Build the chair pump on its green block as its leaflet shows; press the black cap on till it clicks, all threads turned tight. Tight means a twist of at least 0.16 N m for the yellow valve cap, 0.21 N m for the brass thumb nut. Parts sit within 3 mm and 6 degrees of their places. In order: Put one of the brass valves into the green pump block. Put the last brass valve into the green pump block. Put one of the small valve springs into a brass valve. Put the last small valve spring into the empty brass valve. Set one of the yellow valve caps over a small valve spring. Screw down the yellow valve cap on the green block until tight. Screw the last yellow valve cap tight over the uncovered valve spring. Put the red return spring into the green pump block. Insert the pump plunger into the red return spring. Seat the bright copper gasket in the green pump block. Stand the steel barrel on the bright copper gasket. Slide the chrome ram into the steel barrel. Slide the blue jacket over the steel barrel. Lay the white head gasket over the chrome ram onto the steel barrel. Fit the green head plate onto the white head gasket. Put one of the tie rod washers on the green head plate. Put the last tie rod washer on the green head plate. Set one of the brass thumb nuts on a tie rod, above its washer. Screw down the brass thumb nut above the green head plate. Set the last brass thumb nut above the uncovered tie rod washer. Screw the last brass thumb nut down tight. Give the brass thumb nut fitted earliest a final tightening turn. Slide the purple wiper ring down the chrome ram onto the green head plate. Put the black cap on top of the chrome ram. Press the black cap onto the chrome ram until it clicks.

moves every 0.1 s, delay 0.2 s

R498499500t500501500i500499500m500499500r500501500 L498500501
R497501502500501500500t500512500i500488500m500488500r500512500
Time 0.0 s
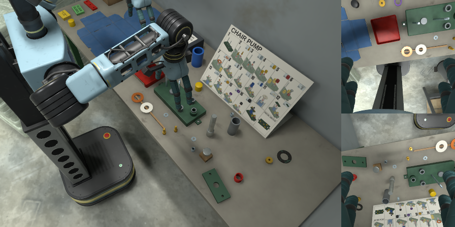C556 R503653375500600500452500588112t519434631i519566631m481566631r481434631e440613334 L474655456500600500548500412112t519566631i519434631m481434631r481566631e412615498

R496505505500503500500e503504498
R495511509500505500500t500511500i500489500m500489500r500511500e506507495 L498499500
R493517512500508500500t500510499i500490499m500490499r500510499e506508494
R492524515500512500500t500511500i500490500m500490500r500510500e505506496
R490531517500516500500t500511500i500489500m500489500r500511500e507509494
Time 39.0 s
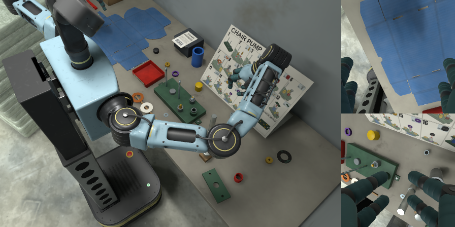C556 R565690408474594523580535451025t519479631i519520631m481521631r481479631e537661336 L401698539500600500595500532112t519566631i519434631m481434631r481566631e349650483

R511485504489496485500e497474520
R509487502492498488500e497480514
R507491500495499492500e497486508
R504494499497499495500e498491505
Re499497502
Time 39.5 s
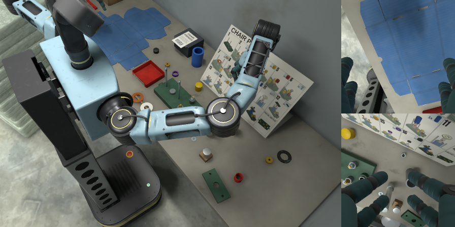C556 R570684412496600503589505455025t519479631i519520631m481521631r481479631e537649346 L401698540500600500595500532112t519566631i519434631m481434631r481566631e349650483

hold
hold
hold
hold
hold
R500501497
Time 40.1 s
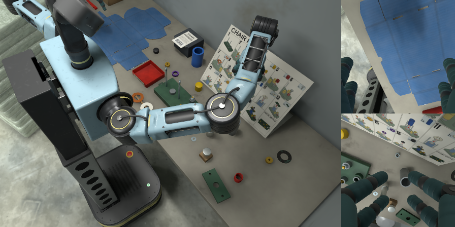C556 R571683412500600500589500455025t519479631i519520631m481521631r481479631e536647347 L401698539500600500595500532112t519566631i519434631m481434631r481566631e349650483

hold
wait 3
R497508493
R495520489
R495540487
R496557488500499500500
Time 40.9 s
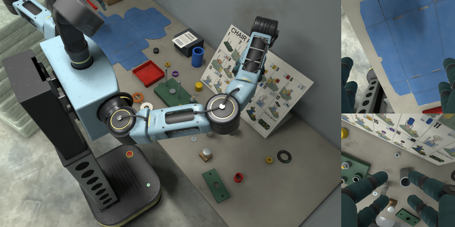C556 R571684412500600500589500455025t519479631i519520631m481521631r481479631e536647346 L401698540500600500595500532112t519566631i519434631m481434631r481566631e349650483

R497570491500498501500
R497576494e502528490
R498576496501498500500e501527492
R498574497501498500500e500525496
R498564497e500522499
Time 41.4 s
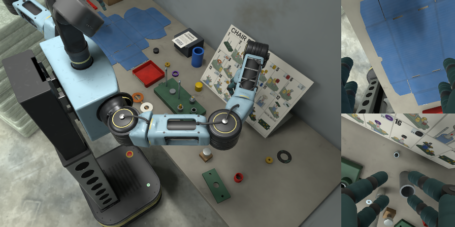C556 R570706408500600499590500457025t519479631i519520631m481521631r481479631e537657339 L401698539500600500595500532112t519566631i519434631m481434631r481566631e349650483

R499554498
R499541498500499500500
R499531499
R499519499
hold
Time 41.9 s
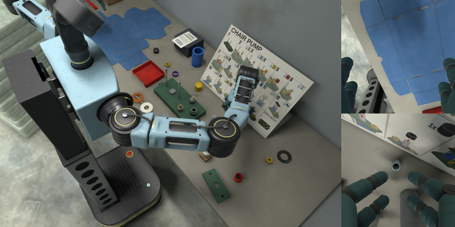C556 R570732407499600500591500458025t519479631i519520631m481521631r481479631e538666339 L401698539500600500595500532112t519566631i519434631m481434631r481566631e349650483

hold
hold
hold
R498505499
R497510498501500499500t500503500i500497500m500497500r500503500
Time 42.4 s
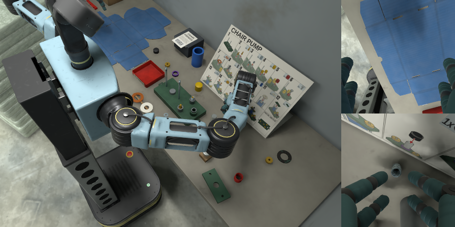C556 R569737407500600500591500459025t519479631i519520631m481521631r481479631e537668339 L401698539500600500595500532112t519566631i519434631m481434631r481566631e349650483

R496515498t500503499i500494498m500495499r500504499
R498516498t500504500i500495500m500496500r500503500
R499512499t500504500i500495500m500496500r500504500
Rm500497501r500503501
Rt500504501i500496501m500496501r500503501
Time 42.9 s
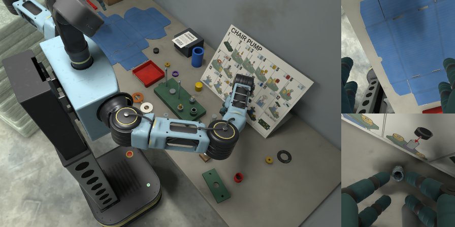C556 R569743407500600500591500459016t519483631i519516631m481517631r481483630e537670339 L401698539500600500595500532112t519566631i519434631m481434631r481566631e349650483

Rt500502500i500498500m500496500r500504500
Rt500499500i500501500m500495500r500505500
Rm500495500r500505500
Ri500500499m500495500r500505500
Rm500495500r500505500
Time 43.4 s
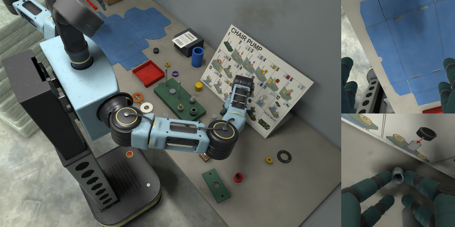C556 R569743407500600500591500459015t519484631i519515631m481511631r481488631e537670339 L401698539500600500595500532112t519566631i519434631m481434631r481566631e349650483

Rm500495500r500505500
Rm500496500r500505500
Rt500504498i500494498m500494497r500505497
Rt500505500i500496500m500497499r500503499
Rt500501500i500501500m500498499r500502499
